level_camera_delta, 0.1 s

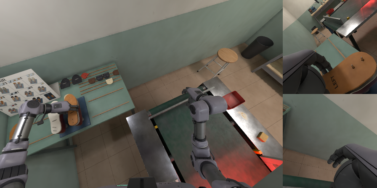R 299 595 223, 0 100 0, -4 0 100, 71, tips 15 4 125, 24 89 125, 5 89 125, -11 40 66, -27 38 59. L -531 716 162, -2 100 4, -92 -1 -38, 58, tips 14 -9 124, 24 -82 125, 5 -84 125, -12 -43 56, -28 -40 51. Base. Camera 1652, 0 92 39, 100 0 0

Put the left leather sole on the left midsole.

R500500500t500500500i500500500m500500500r500500500l500500500 L499505500500500500485t504456488i498523496m500524494r500500500l500501501 B500500500
